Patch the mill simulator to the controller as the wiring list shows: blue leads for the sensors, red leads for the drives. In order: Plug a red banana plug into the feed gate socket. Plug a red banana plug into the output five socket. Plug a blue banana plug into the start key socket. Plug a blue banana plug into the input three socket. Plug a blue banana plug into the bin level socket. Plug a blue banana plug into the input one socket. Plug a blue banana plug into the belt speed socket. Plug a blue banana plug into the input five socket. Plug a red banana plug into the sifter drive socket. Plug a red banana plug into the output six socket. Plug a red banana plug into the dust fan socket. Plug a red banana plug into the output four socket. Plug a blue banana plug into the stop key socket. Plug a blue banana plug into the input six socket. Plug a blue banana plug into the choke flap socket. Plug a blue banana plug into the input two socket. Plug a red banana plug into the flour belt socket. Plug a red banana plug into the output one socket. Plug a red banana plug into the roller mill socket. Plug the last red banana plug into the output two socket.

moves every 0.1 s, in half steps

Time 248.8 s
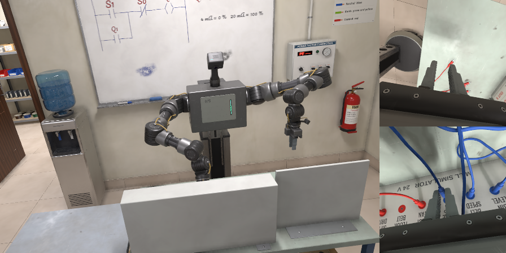C523 R501713512504579439600500506010e443638576 L627687598500600500508500400025e673600633

hold
hold
hold
hold
R500500497498500501500
R500498493496500501500
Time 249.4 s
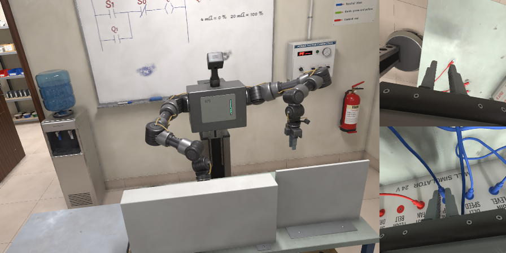C523 R501713511504579439600500506010e444638576 L627687598500600500508500400025e673600633

R501498487
R501498487497500500500
R502500486
R501500487
R501500487
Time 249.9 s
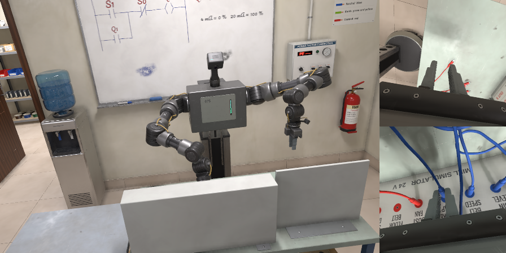C523 R502713508504577437600500506010e444638576 L627687598500600500508500400025e673600633

R502498489
R501500487
R501500487
R501498487
R502498486
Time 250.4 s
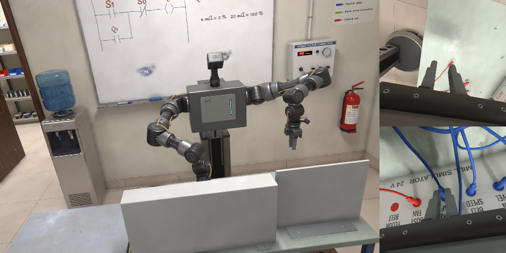C523 R502713506504578437600500506010e446638575 L627687598500600500508500400025e673600633

R503498483
R501498482
R501498482
R501498477497502500500
R501498474
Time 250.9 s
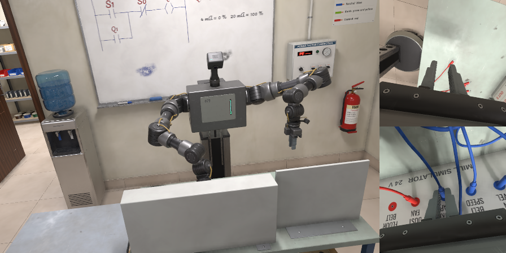C523 R502713504504578438600500506010e447639575 L627687599500600500508500400025e673600633

R501498474
hold
R499502496500500500500
hold
hold
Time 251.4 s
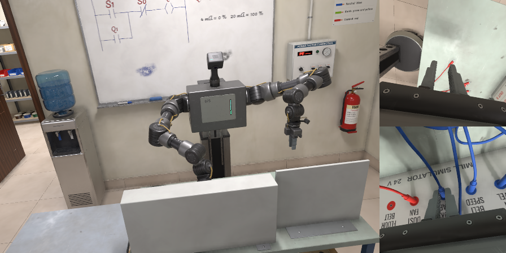C523 R502713503503578437600501506011e448639575 L627687598500600500508500400025e673600633

hold
hold
hold
R500500500499500498500
R500500503
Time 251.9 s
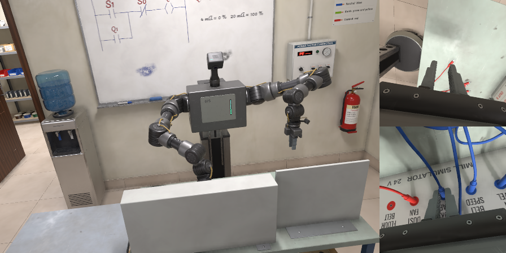C523 R502713503504577437600500506011e447639575 L627687598500600500508500400025e673600633

hold
hold
R501500504
hold
hold
R500500500
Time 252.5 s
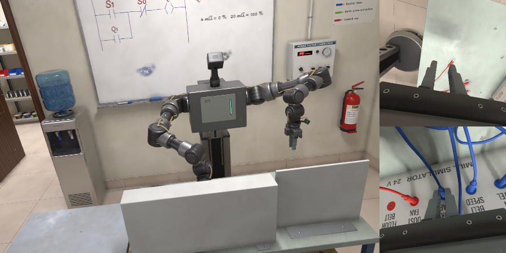C523 R502713503504577436600500506011e447639575 L627687598500600500508500400025e673600633

hold
R500500500500500500500
hold
R498500501500500500513
hold
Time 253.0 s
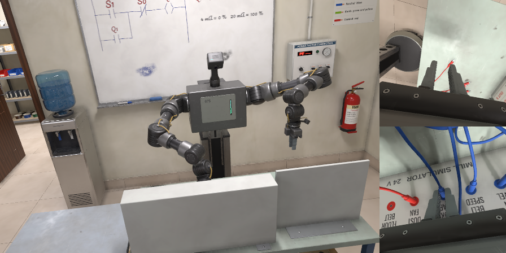C523 R502713503504577436600500506011e446639575 L627687598500600500508500400025e673600633

hold
hold
hold
hold
R500490507502500499504
R497470530503500500500
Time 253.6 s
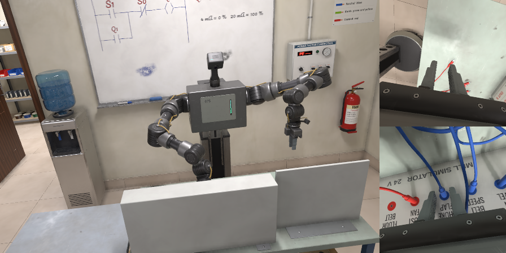C523 R502713504504577436600500506028e446639575 L627687598500600500508500400025e673600633

R492444553503494500500
R486418569504482502500
R479400577507462502500e414432528
R475392580511438502500e390426543
R466398586514420505500e379432558
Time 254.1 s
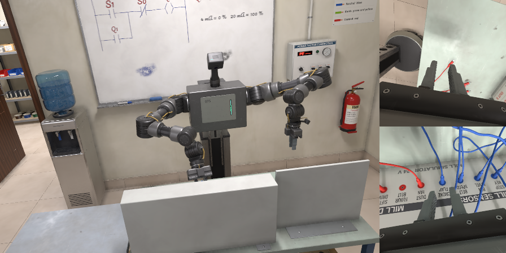C523 R499693519517580442596501529028e430626580 L628687598500600500508500400025e673600633

R457412593512410506500
R451436605512406506500
R446468613510406507500
R451498620508404507500
R461526623505404506500e444506548
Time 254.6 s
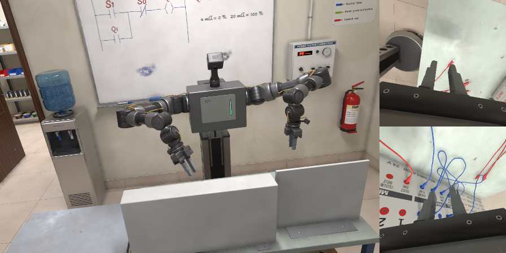C523 R487680545545585474549501587028e405620597 L627687598500600500508500400025e673600633

R478544623505404506500
R497558621504404505500
R516566614502404503500
R530572609501404502500
R538578603503404500500e554520448
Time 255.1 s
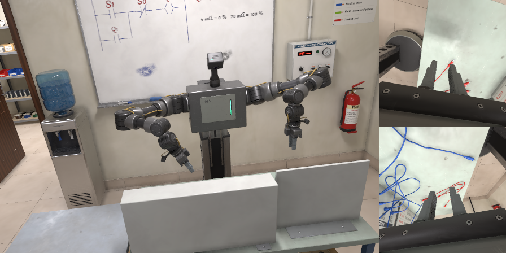C523 R487694573547587514471501596028e403624597 L627687598500600500508500400025e673600633

R542586598502406499500e576524442
R540592592502408499500
R532598585500412500500
R520596572498422501500
R508584556498440501500
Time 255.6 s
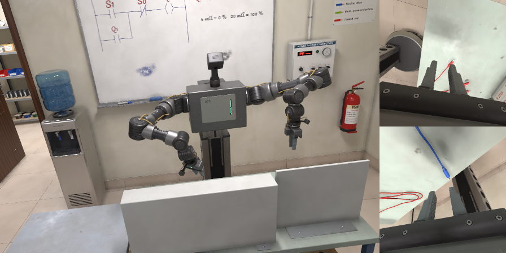C523 R496717595524587543413500549028e424633583 L627687598500600500508500400025e673600633

R501564539498458501500
R497534520
hold
R499500498500500500500
hold
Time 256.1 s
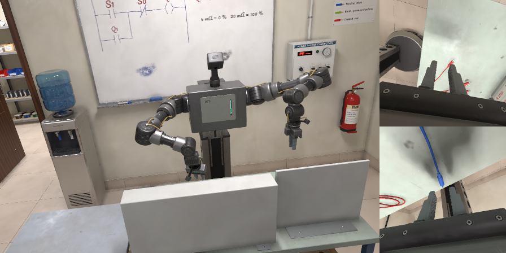C523 R496725600515587546405500532028e430638580 L627687598500600500508500400025e673600633

hold
R501508502500500500497
R502518506500502500500
R501530509
R504538509499504498500
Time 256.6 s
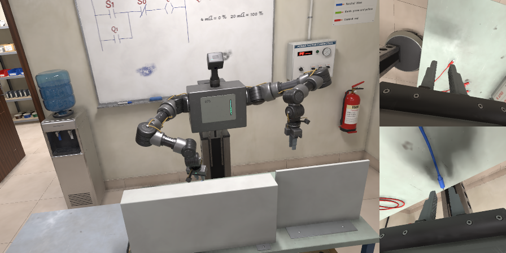C523 R496728600516587546405500532025e431640580 L627687598500600500508500400025e673600633

R503540508
R502534506498502501500
R501522502e510508497
R501512502
R500506500
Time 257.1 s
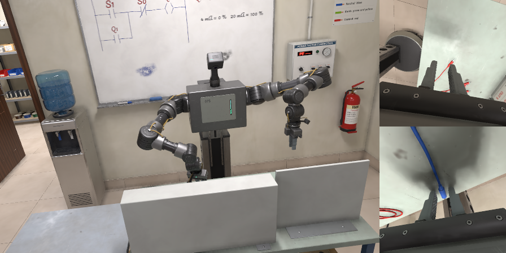C523 R497735601516588545406500534025e432644580 L627687598500600500508500400025e673600633

hold
hold
R500500500500500500475
hold
hold
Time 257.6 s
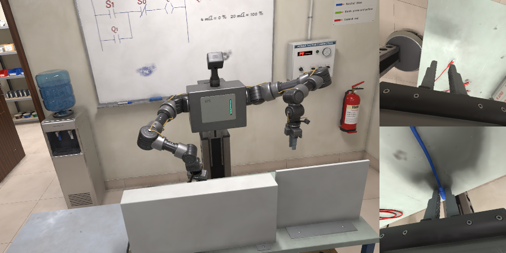C523 R497736602516588545406500534011e432645580 L627687598500600500508500400025e673600633

hold
hold
hold
R503460498500518500500
R508418494500540500500
R514380482499560498500
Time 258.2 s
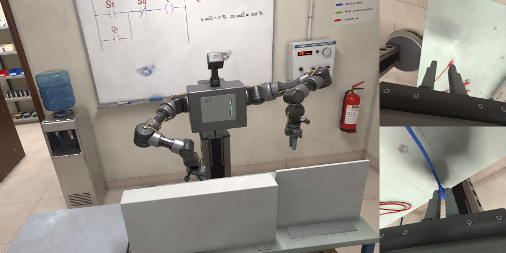C523 R498726601523588542413500549010e428641582 L628687598500600500508500400025e673600633

R521372475500572500500e431436531
R536370451500582500500e446432524
R553384430500588500500e473440514
R569408405500592500500e506454498
R578428386500594500500
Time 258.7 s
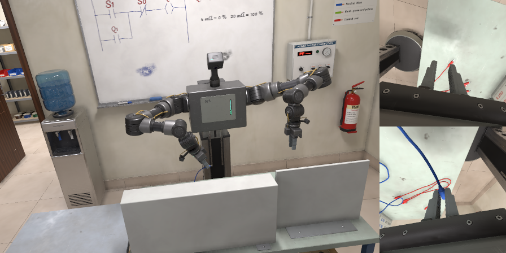C523 R509698585544588516467500594010e418627586 L627687598500600500508500400025e673600633

R582442378500596500500
R580444375500598500500
R578440379499598498500
R573434380497600500500e604444469
R574432381497598500500e622434473
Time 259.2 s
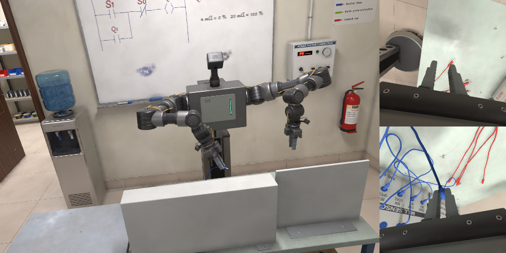C523 R528683555542588478547499588010e436618579 L627687598500600500508500400025e673600633

R571434384497596500500
R574446381497594500500
R574464381497590500500
R570502385496584501500
R560534392496576501500
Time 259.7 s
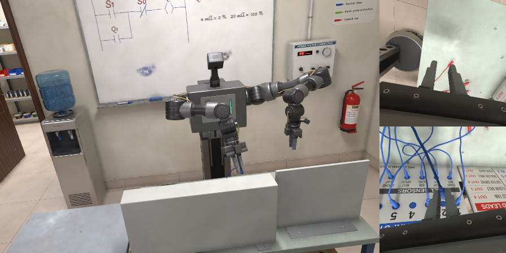C523 R545676527516588455595499533010e473608576 L627687598500600500508500400025e673600633

R539548407496560501500
R520540426496544501500
R503522456496524501500
R498508484498510501500
hold
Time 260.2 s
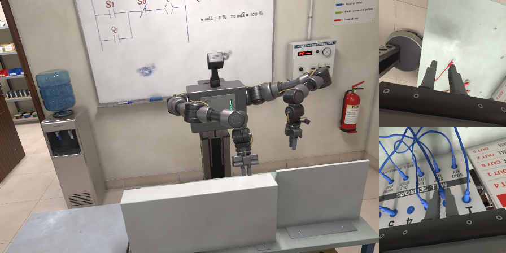C523 R549682514503587451600500506010e496615579 L627687598500600500508500400025e673600633

hold
hold
hold
hold
hold
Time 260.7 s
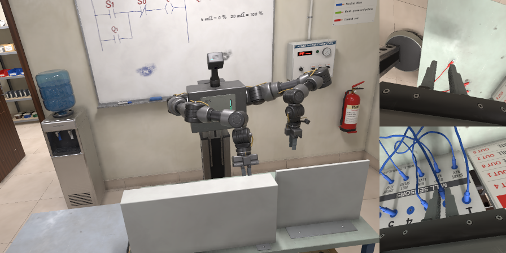C523 R549682514503587451600500506010e496615579 L627687598500600500508500400025e673600633

hold
hold
hold
hold
hold
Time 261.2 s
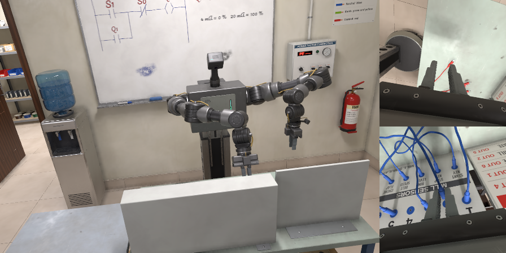C523 R549682514503587451600500506010e496615579 L627687598500600500508500400025e673600633

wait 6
R499500498
R501498494
R500498490
R502496489499500498500
R499498488
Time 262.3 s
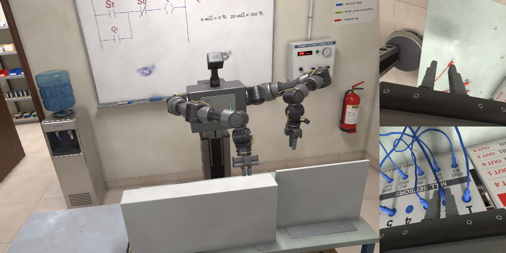C523 R549682513503587451600500506010e497615579 L627687598500600500508500400025e673600633

R499498488
R499500488
R502500489
R502500489
R502498489
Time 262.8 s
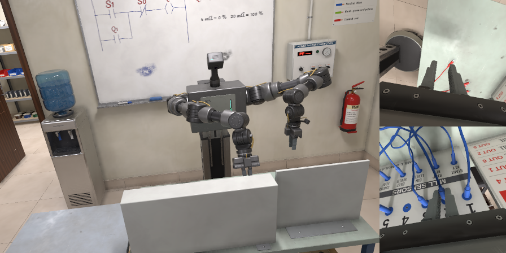C523 R549682510503587451600500506010e499616580 L627687598500600500508500400025e673600633

R501498487
R501498487
R499498486498500501500
R500498483
R500500483
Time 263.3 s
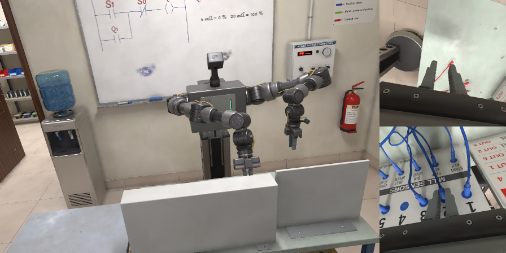C523 R550682508503587452600500507010e503617582 L627687598500600500508500400025e673600633

R500500483497500500500
R499500478
R500500476
R500500476
hold
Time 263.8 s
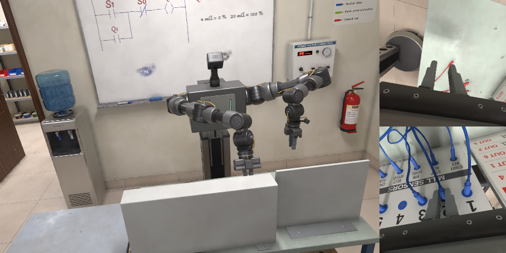C523 R550682506503588452600500507010e507618583 L627687598500600500508500400025e673600633

hold
hold
hold
hold
R500500493
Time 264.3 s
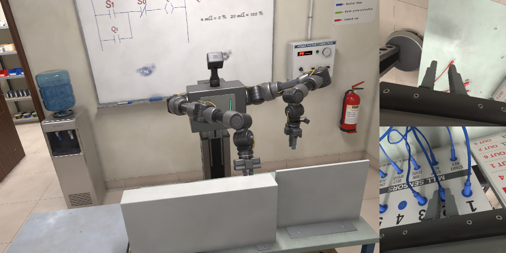C523 R550682506503588452600500507010e507619583 L627687599500600500508500400025e673600633

R498500501
hold
R498498501
hold
hold
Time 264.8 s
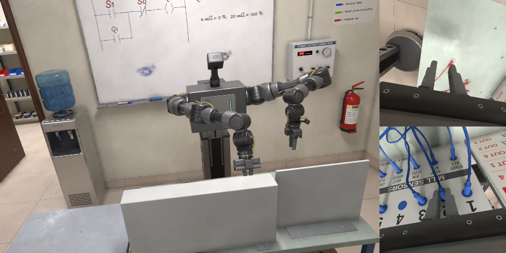C523 R550682506503587451600500507010e503618581 L627687598500600500508500400025e673600633

hold
R498498501500500500514
hold
hold
hold
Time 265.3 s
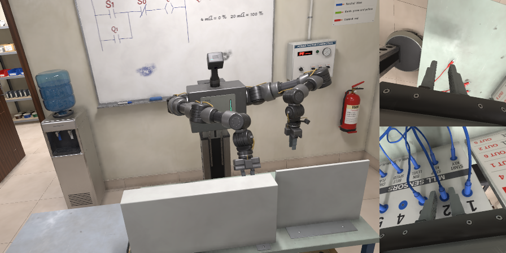C523 R550682506503587451600500507024e503618581 L627687598500600500508500400025e673600633

R501488514500496500504
R502466536500488500500e447460489
R517448564497476500500e432442488
R539446588496462498500
R570472600494450499500
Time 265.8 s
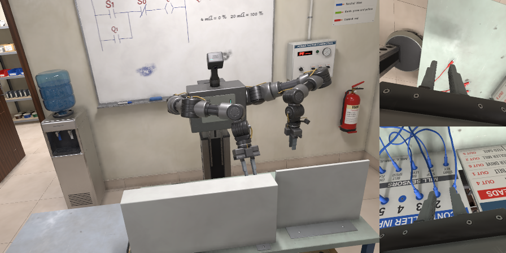C523 R555673519513586450597500525028e492609579 L627687598500600500508500400025e673600633

R593516593496444498500
R606558588496438498500
R604578588496436498500
R596580594495436496500e510550493
R589580598495436494500
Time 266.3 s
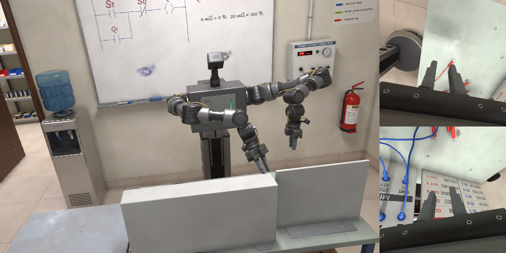C523 R579687541539583460571501570028e492616578 L628687598500600500508500400025e673600633

R585580606497438492500
R582578609498440494500
R581580612498442494500e534560505
R576580611499448496500e540558511
R567582609499462496500e547560517
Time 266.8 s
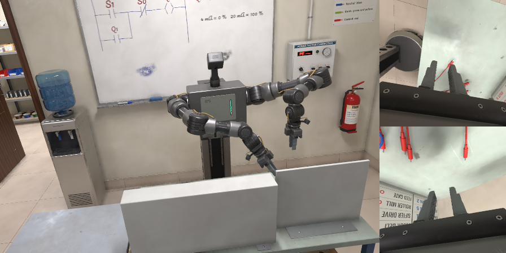C523 R598706568556580481532500595028e498630579 L627687598500600500508500400025e673600633

R557586599500480497500e555566524
R545588581e549568526
R532580554e538562525
R517560530e526546518
R507530512
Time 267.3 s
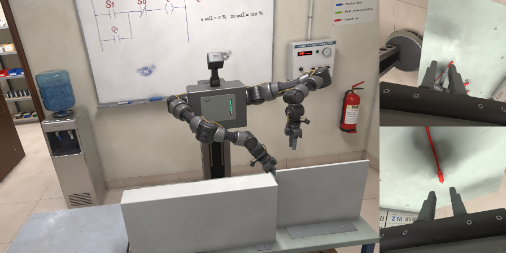C523 R607724582558580484527500596028e509645584 L628687598500600500508500400025e673600633

hold
hold
hold
hold
hold
R502508499500502500496
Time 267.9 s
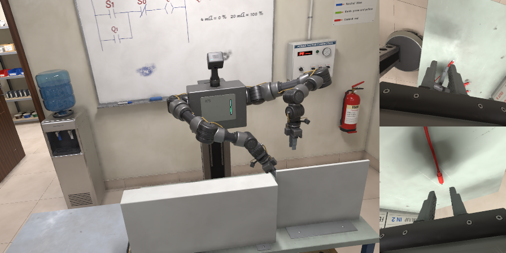C523 R607725583558580484527500596028e509646584 L627687598500600500508500400025e673600633

R504516499500504500500
R507530500498506501500
R509538496498508501500
R508540497500508500500
R503532498
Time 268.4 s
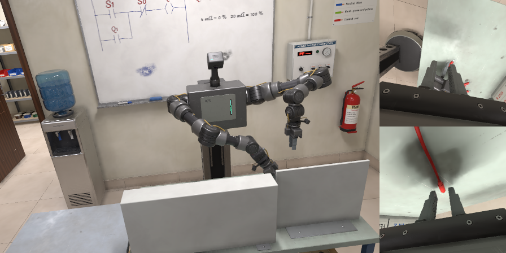C523 R609733582557580481532500595024e512651587 L628687598500600500508500400025e673600633

R500522500e496526505
R500514500e496528505
hold
hold
hold
R498500501500500500476
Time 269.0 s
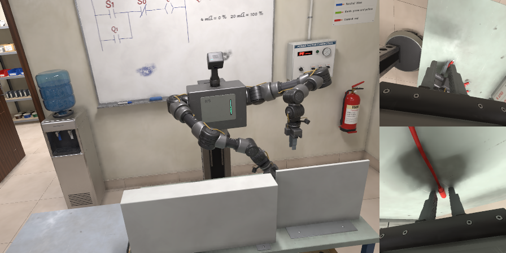C523 R609735582557580481532500595024e512656588 L627687598500600500508500400025e673600633

hold
hold
hold
hold
hold
R494454499
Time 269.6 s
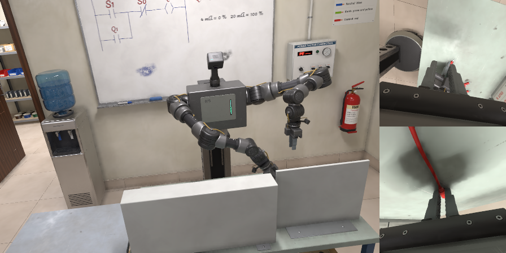C523 R609735582557580481532500595010e511656588 L627687598500600500508500400025e673600633

R487406499
R476364500499500498500e470412465
R464352502e462400465
R453342500498500497500e451390467
R447344499499502496500e447394472
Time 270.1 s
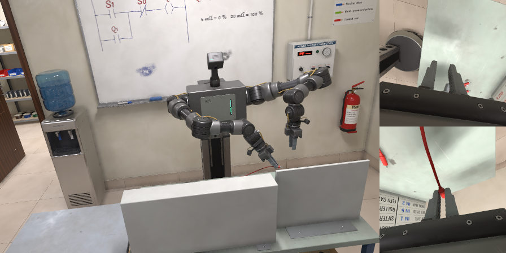C523 R601702582558579479533501595010e503636581 L627687598500600500508500400025e673600633

R443344500499502496500e440394479
R440344499499502496500e439390488
R438346500498500494500e434392494
R436348500498500494500e430394502
R434346501498500494500
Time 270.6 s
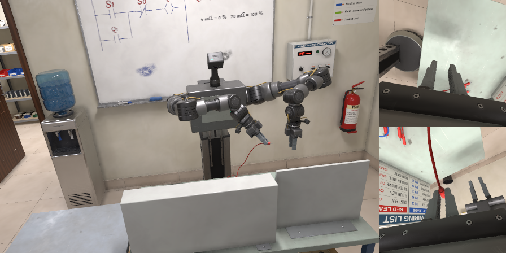C523 R586664582562575478534500594010e487611578 L627687598500600500508500400025e673600633

R434348501498500494500
R436346500498500494500
R437346499498502494500
R438344500498502494500e427410539
R441344501498502494500e431412545
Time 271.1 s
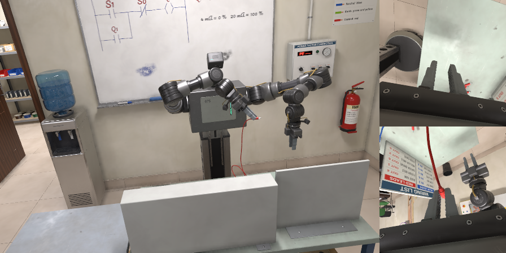C523 R571627582566571475535500594010e469589583 L627687598500600500508500400025e673600633

R444342498498504494500e439416549
R450340497498504494500e450420554
R457340492499506496500e461412568
R467342485498508497500e476408579
R488346469498512497500e511414579
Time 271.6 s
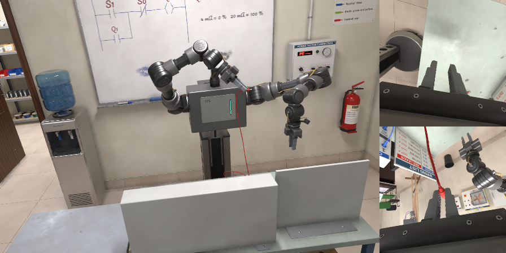C523 R560588580567569471539500592010e457568598 L627687598500600500508500400025e673600633

R505370452499516498500e537426575
R506458434499520498500e525466534
R489552424497522500500e491516484
R454618434500524500500e451552449
R422634451503524500500e430560447
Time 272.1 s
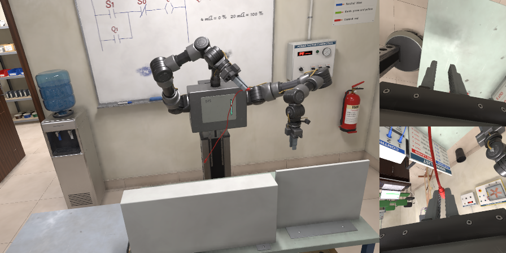C523 R556591565561568460555500584010e458563602 L628687598500600500508500400025e674600633

R403638469502528503500e419560457
R400636479502528503500e428556469
R403632482504530505500
R405630478504532505500
R401632473505534506500
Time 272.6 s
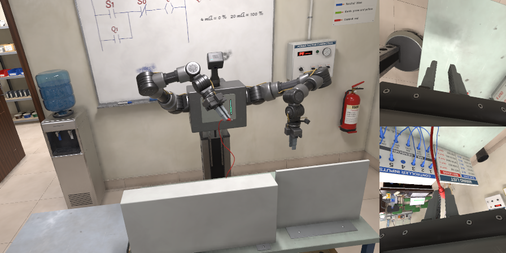C523 R532624559548570447574500567010e440577594 L628687598500600500508500400025e673600633

R396632469506534505500e452550485
R396630469506534505500e454538494
R398628468505534504500e458542493
R402626467505532504500e462556485
R400628461508534504500
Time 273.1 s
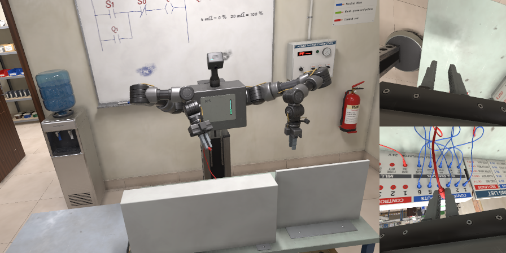C523 R507656551529574440590500544010e429590591 L627687598500600500508500400025e673600633

R401628456507532502500
R401628453507532502500
R405626448504530502500
R409622443504528502500
R414620434504526502500
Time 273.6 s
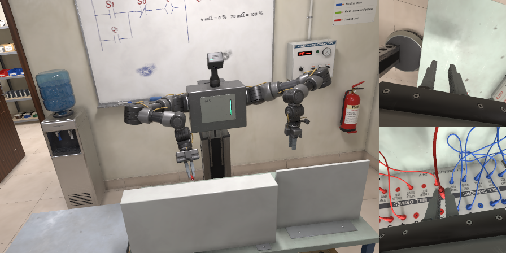C523 R484687538512578439598500519010e419613588 L627687598500600500508500400025e673600633

R419618423503524500500
R429612406502518499500
R441600395500514500500e499568496
R461576392
R482550404
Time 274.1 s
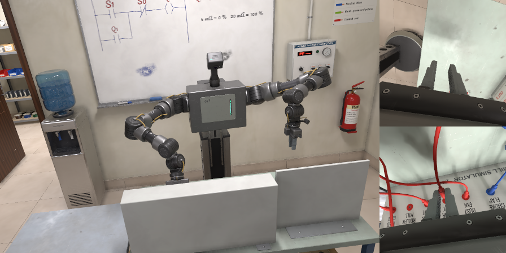C523 R469712515503580440600500506010e416632587 L627687598500600500508500400025e673600633

R497522438
R502504472
hold
hold
hold
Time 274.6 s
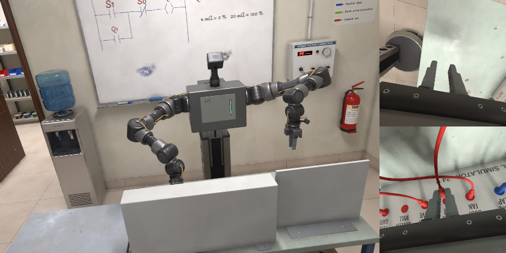C523 R469713509504579439600500507010e419635586 L627687598500600500508500400025e673600633

hold
hold
R502498499
R502498499
hold
